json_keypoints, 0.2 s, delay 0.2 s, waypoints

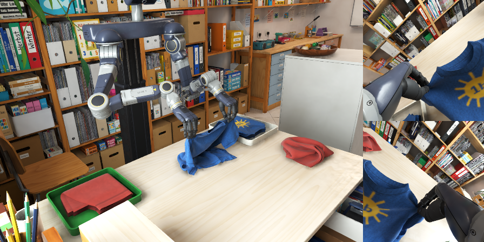R 558 -108 183, 18 0 -98, 98 -2 18, 0, tips 16 35 124, 21 48 125, 6 46 125, -12 47 122, -28 49 109. L 564 138 183, 17 0 -99, -99 2 -17, 0, tips 15 -37 124, 21 -50 126, 5 -49 125, -12 -47 122, -27 -48 109. Base. Camera 1369 -881 717, -69 61 -38, 67 74 -5
{"right": {"points": [537.3, -107.7, 301.1, 548.5, -107.8, 181.2, 568.2, -108.2, 184.7], "thumb": [16.0, 34.6, 124.1], "index": [21.5, 47.8, 124.9], "middle": [6.3, 46.1, 125.0], "ring": [-12.4, 46.9, 121.7], "little": [-27.9, 48.8, 109.0]}, "left": {"points": [543.4, 138.5, 300.9, 553.8, 138.2, 181.0, 573.5, 137.8, 184.4], "thumb": [15.1, -36.6, 123.9], "index": [21.5, -50.1, 125.6], "middle": [5.5, -48.9, 125.0], "ring": [-12.4, -46.6, 122.0], "little": [-27.1, -48.4, 109.2]}, "base": [0.0, 0.0, 0.000]}

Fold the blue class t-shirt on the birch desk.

{"right": {"points": [538.1, -108.9, 307.1, 549.1, -109.0, 187.2, 569.1, -109.4, 190.8], "thumb": [19.2, 66.5, 109.8], "index": [19.1, 29.7, 115.8], "middle": [4.8, 37.7, 120.0], "ring": [-12.4, 46.8, 121.7], "little": [-27.8, 48.7, 109.0]}, "left": {"points": [544.4, 137.9, 307.1, 554.9, 137.7, 187.1, 574.6, 137.2, 190.5], "thumb": [18.9, -68.2, 108.9], "index": [19.1, -29.7, 116.2], "middle": [5.1, -39.9, 120.2], "ring": [-12.4, -46.4, 122.0], "little": [-27.0, -48.4, 109.2]}, "base": [0.5, -0.1, 0.000]}
